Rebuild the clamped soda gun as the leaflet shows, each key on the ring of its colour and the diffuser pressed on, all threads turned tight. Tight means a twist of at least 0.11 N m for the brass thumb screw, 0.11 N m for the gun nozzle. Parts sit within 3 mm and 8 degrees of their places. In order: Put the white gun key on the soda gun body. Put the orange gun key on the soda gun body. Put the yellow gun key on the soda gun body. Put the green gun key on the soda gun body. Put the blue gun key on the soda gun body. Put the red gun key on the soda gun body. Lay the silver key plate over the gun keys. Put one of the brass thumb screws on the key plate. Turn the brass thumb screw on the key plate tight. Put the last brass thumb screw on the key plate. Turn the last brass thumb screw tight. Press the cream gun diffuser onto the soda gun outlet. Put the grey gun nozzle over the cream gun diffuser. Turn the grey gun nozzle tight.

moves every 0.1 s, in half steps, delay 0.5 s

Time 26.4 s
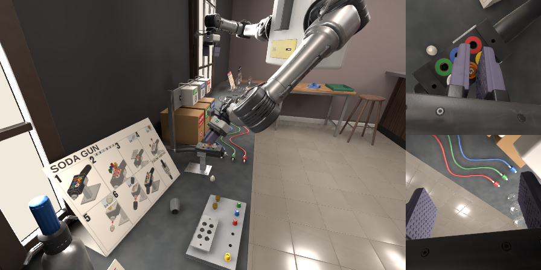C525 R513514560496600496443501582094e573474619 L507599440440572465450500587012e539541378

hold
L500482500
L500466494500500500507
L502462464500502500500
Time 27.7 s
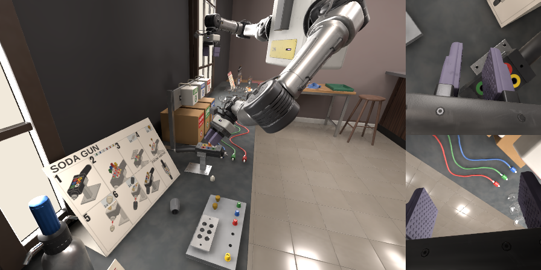C525 R513514560496600496443501582094e573474619 L509591421439571466452500588026e544533359

L510524396e550464452
L510524396500502502500e546462458
L510524398
L510524398
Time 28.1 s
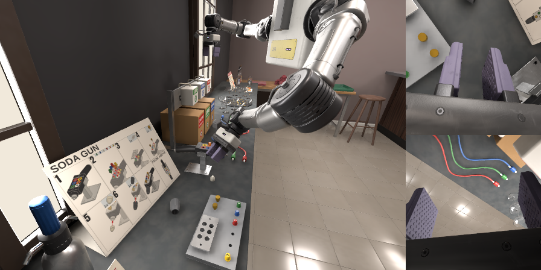C525 R513514560496600496443501582094e573474619 L511596398438571467453500588026e555525343

L510524398
L510524396
L510524396500502500500
L510528400
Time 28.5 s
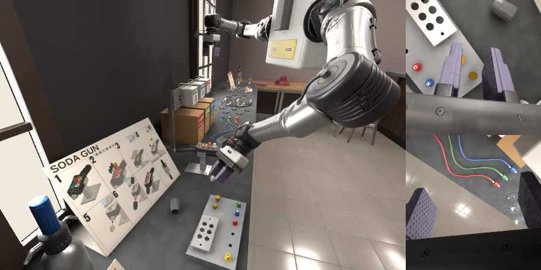C525 R513514560496600496443501582094e573474619 L513602375437571467454500589026e566517332

L510544412
L508558428e494522510
L504552458498502500500
L500538482
